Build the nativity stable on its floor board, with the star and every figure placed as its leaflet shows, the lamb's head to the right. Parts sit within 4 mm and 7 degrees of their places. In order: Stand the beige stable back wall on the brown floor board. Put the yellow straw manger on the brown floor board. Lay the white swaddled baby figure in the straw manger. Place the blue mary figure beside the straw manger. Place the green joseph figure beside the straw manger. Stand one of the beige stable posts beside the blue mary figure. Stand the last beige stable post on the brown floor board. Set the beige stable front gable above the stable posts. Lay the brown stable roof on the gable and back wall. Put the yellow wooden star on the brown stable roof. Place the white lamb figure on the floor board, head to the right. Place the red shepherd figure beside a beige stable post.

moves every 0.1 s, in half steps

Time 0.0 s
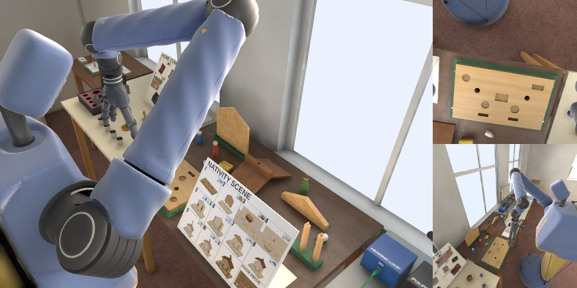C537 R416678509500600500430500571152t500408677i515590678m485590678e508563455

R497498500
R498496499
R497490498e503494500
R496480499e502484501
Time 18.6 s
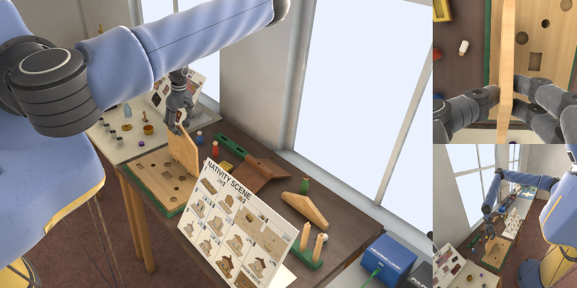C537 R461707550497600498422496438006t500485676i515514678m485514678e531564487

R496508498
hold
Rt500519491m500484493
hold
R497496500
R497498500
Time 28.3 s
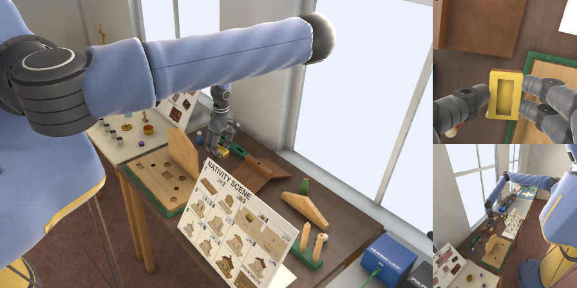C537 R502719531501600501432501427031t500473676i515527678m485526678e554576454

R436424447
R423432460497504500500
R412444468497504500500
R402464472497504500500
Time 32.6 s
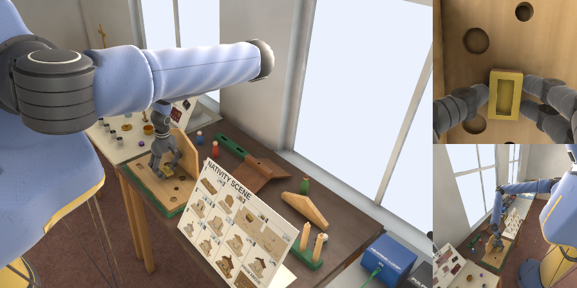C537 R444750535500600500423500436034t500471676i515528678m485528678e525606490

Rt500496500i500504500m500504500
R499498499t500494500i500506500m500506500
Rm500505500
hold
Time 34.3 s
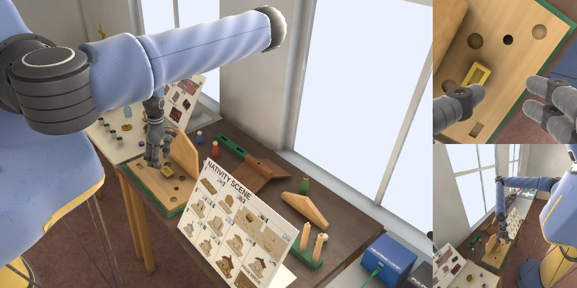C537 R444722520500600501465501406044t500466676i515533678m485533678e531582488

R534438481497462500500
R541440488497462500500
R545444495500462500500t500503499i500497499m500497499
R550446500500462500500t500499500i500499500m500499500
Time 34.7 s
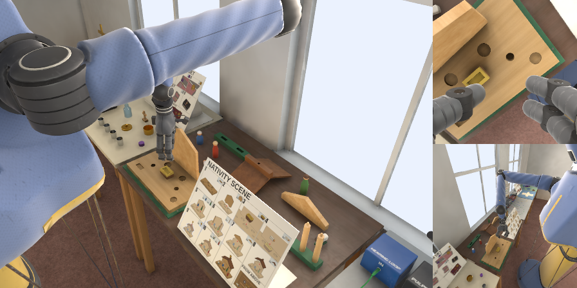C537 R454709518500600501494501400042t500467676i515532678m485532678e537569480

R554450507499462499500t500504499i500497499m500497499
R555454517499464499500t500500501i500499501m500500501
R556460524499464501500t500503500i500498500m500498500e519456462
R556466533500462500500t500500501i500500501m500500501
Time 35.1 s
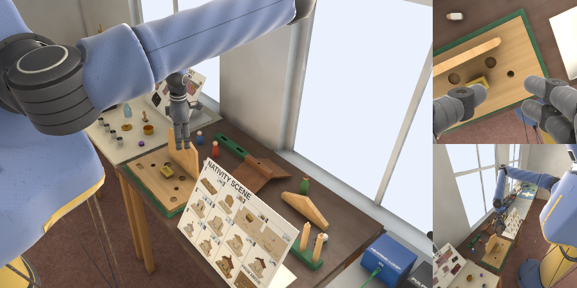C537 R467700523500600500522500402040t500468676i515530678m485530678e542558471

R554476540500462500500
R553486547499462499500i500499500m500499500
R550496552500462500500i500499500m500499500
R544506555501462499500t500501500e494494506
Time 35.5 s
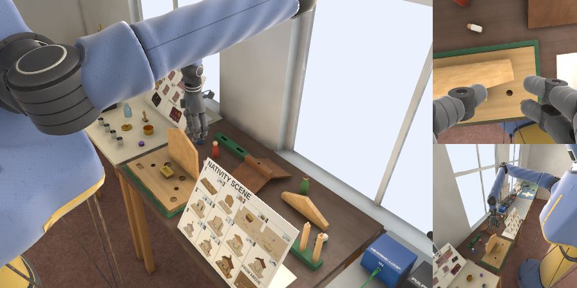C537 R477698532499600499546500411040t500468677i515530678m485530678e543553469

R538520555501462499500e488502517
R531530553501462499500i500499500
R523542550501462499500
R514552544501462499500t500501500m500499500
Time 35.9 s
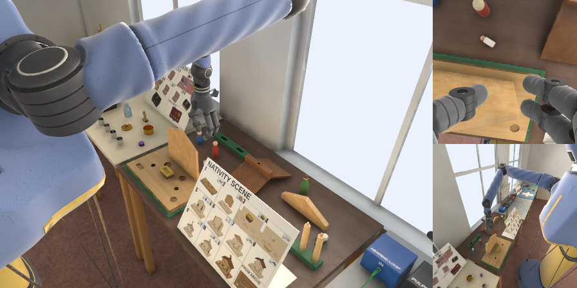C537 R485707545500600499573500431038t500469677i515529678m485530678e540555474

R506560538501462499500
R499564534501462499500i500499500e484552532
R496564531501462499500e487554527
R495566527503462500500t500501500m500499500e488564522
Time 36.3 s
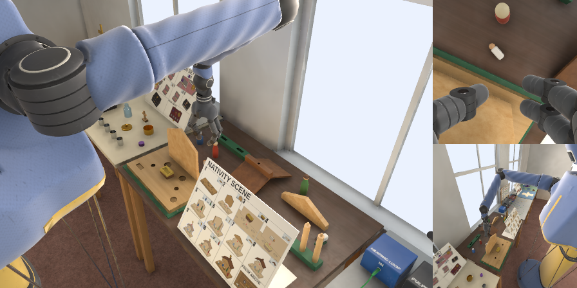C537 R486722552500600499589500455036t500470677i515529678m485529678e535565482

R495568524503464500500e488572520
R495568521501464499500i500499500e494586511
R495568518501462499500m500499500e499598501
R495566515501464499500e493580504
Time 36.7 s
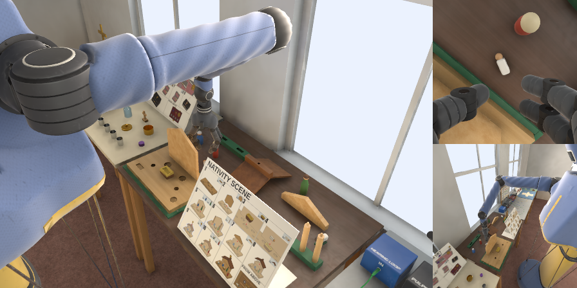C537 R485737557499600499598500482035t500471677i515528678m485528678e534582484

R496556510501470499500e487550510
R496546507501476499500e484536515
R497534503501486499500e490526507
R497524500e494520503
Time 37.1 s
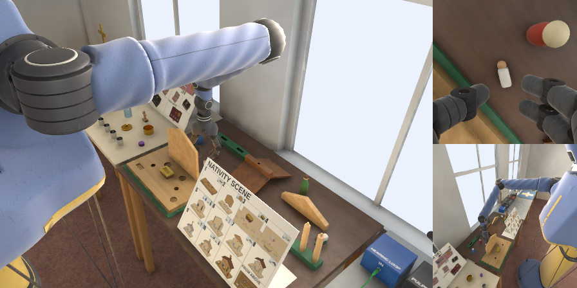C537 R485746558500600499600500497035t500471677i515528678m485528678e531590487

R497512500e497512500
Re497510503
hold
hold
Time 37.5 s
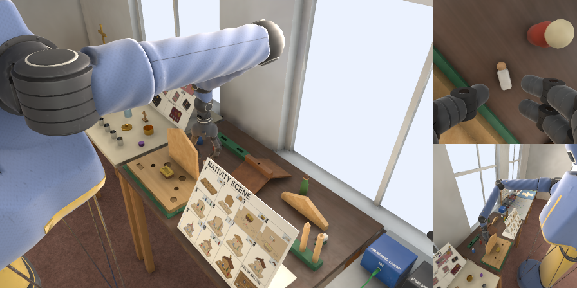C537 R485748558500600500600500497034t500471677i515528678m485528678e530591487

hold
hold
R500510503500498500500
R503524506
R501530504
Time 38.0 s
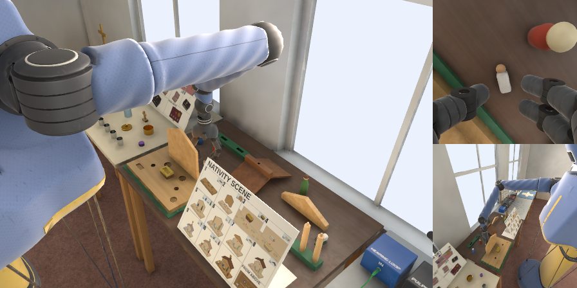C537 R485750559500600500600500498034t500471677i515528678m485528678e529593488

R501528504
R500524503
R500518500
hold
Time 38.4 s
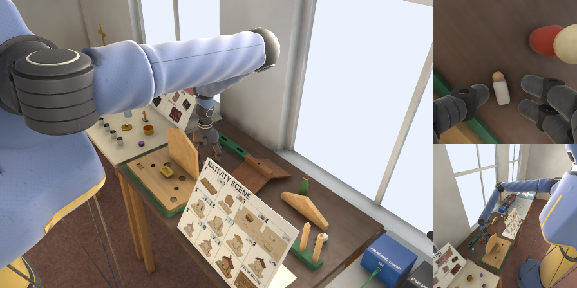C537 R486757560500600499600500498034t500471677i515528678m485528678e528598489

hold
Rt500504500i500496500m500496500
R497498500t500505500i500495500m500495500
Rt500505500i500495500m500495500
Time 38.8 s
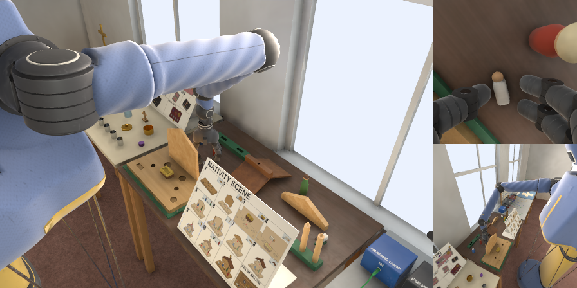C537 R486757560500600500600500498029t500474677i515525678m485525678e528598489

Rt500505500i500495500m500495500
Rt500505500i500495500m500495500
Rt500505500i500495500m500495500
Rt500505500i500495500m500495500
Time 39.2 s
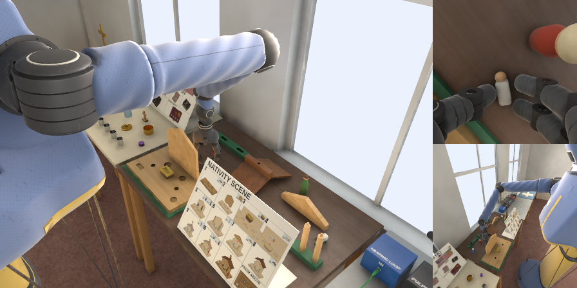C537 R486757560500600500600500498018t500479677i515519678m485519678e528598489

Rt500505500i500495500m500495500
Rt500505500i500495500m500495500
Rt500501500i500499500m500499500
Rt500504498i500497498m500497498
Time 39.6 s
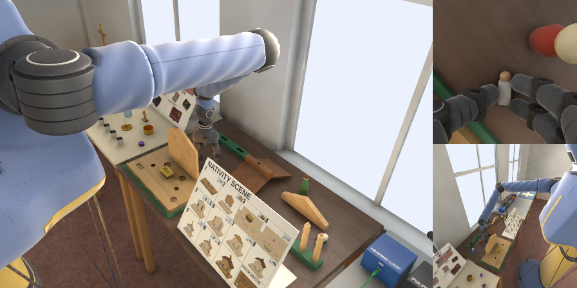C537 R486757560500600500600500498012t500482677i515516679m485516679e528598489

Rt500507496i500495497m500495497
R496496498t500509496i500493497m500493497
R496486498t500507497i500494498m500495498
R499476499t500502500i500497500m500498500
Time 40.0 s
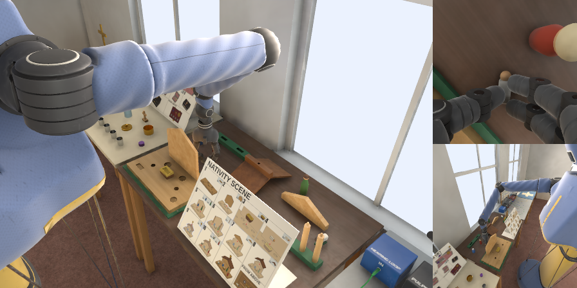C537 R486755559500600500600500498000t500489674i515511676m485511676e528597489

R499474499t500499501
R497476500t500500501i500499500m500499500
R497484500500498500500t500499502i500499501m500500501
Rt500501502i500497501m500498501
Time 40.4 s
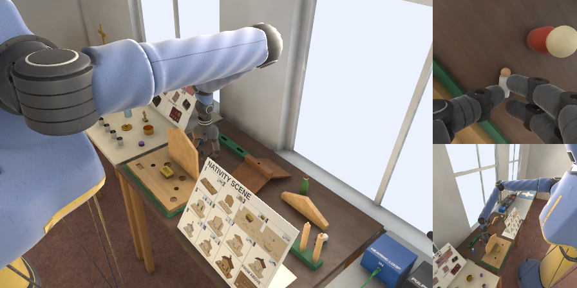C537 R486752559500600500600500498001t500488676i515511677m485512677e529594488

R499498499500500500500t500502501m500498501
R497498500t500504500i500496500m500496500
Ri500497500m500496500
Rt500502499i500498499m500499499
Rt500505498i500496499m500497499
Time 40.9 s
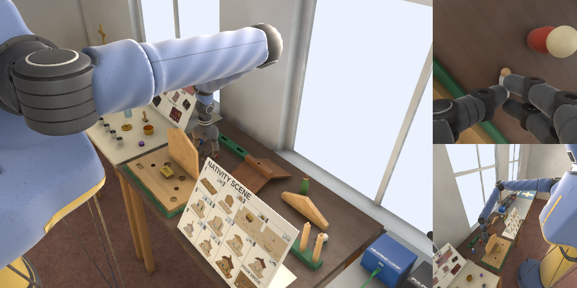C537 R486752559500600500600500498000t500493675i515507678m485508677e529594488

Rt500503499i500498499m500498499
Rt500501500i500500499m500499500
R499498499500502500500t500491501i500508500m500507501
Rt500493501i500506501m500505501
R499498499500502500500t500489501i500510501m500509501
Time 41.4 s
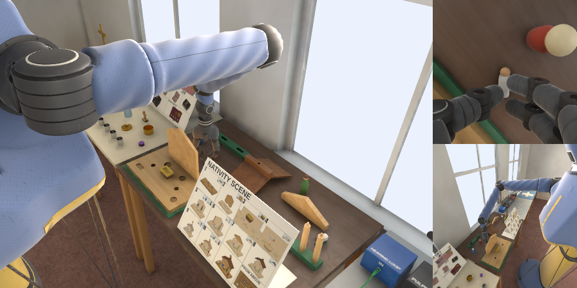C537 R486752559500600500600500497003t500486676i515512678m485512678e529594488

Rt500495500i500504500m500504500
R497496500500502500500t500492500i500509500m500509500
R497496500t500497500i500503500m500503500
R499498499t500493500i500508500m500508500
